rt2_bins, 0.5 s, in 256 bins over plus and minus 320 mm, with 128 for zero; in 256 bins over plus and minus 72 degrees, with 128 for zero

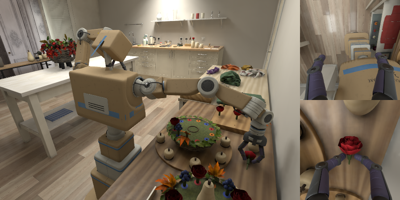R 75 -799 28, -9 1 -100, -5 -100 -1, 21, tips 0 -19 146, 0 19 147. L 251 130 315, 0 0 -100, 0 -100 0, 126, tips 0 75 146, 0 -74 147. Base. Camera -697 -722 648, 77 48 -42, 51 -86 -4

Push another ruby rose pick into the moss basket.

0 128 128 126 128 128 128 255 128 130 128 128 126 128 128 128 128 128 128 128 0 128 128 128 128 128 128 128 128 128
